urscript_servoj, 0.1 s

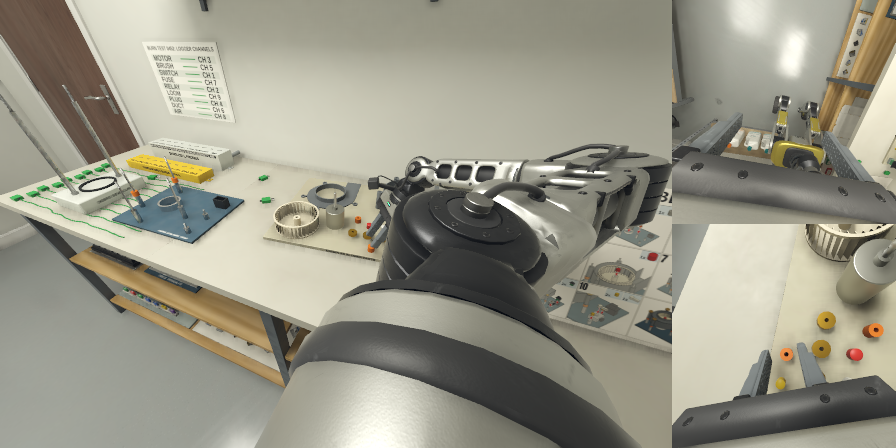R joints 94 131 -111 99 -67 61 -73, 180 -562 59, 40 25 -88, 53 -85 0, 36. L joints 156 40 -110 104 -37 104 -119, 299 164 442, 0 0 -100, 0 -100 0, 110. Torso joints 398. Base. Head -66 38. Camera 75 -79 484, 32 -72 -61, -91 -41 0
servoj([1.6326, 2.2832, -1.9400, 1.7356, -1.1773, 1.0725, -1.2811]) # right
rq_move(171) # right
servoj([2.7194, 0.7010, -1.9222, 1.8073, -0.6487, 1.8086, -2.0785]) # left
rq_move(0) # left
set_torso([0.398])
set_base([0.000, 0.000, 0.0000])
set_head([-1.1530, 0.6621])

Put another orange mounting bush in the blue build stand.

servoj([1.6384, 2.2780, -1.9596, 1.7285, -1.1784, 1.0594, -1.2880]) # right
set_head([-1.1519, 0.6618])
